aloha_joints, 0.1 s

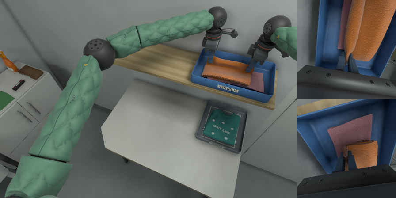R joints 111 31 -114 70 -61 82 -56, 963 -217 454, -5 12 -99, -100 0 5, 10. L joints 103 14 -98 63 109 -87 -42, 962 -41 457, -5 -13 -99, -100 0 5, 10. Torso joints 775. Base. Camera 210 -90 1072, 53 31 -79, 42 -90 -7
[1.789, 0.240, -1.707, 1.091, 1.909, -1.522, -0.733, 0.09, 1.946, 0.542, -1.995, 1.227, -1.073, 1.440, -0.983, 0.09, 0.775, 0.000, 0.000, 0.000]

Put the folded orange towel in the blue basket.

[1.776, 0.233, -1.707, 1.075, 1.901, -1.518, -0.742, 0.05, 1.929, 0.532, -1.994, 1.205, -1.071, 1.443, -0.994, 0.06, 0.775, 0.000, 0.000, 0.000]
